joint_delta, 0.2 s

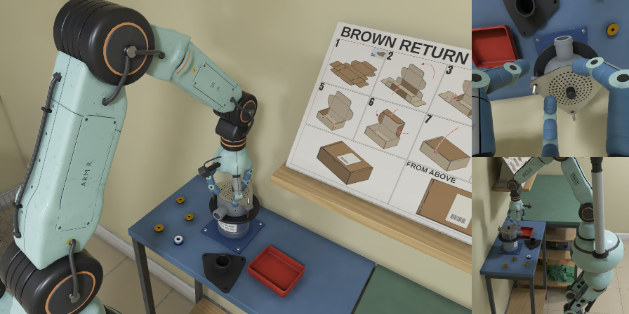R joints 4 14 112 1 47 -55, 423 -34 197, 0 0 -100, 64 77 0, 56, tips 0 -35 146, 32 19 146, -31 18 146. Torso joints 291. Base. Camera -158 -442 834, 66 46 -59, 59 -81 4

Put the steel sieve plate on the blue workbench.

R472536416495548450499i500500500m500500500
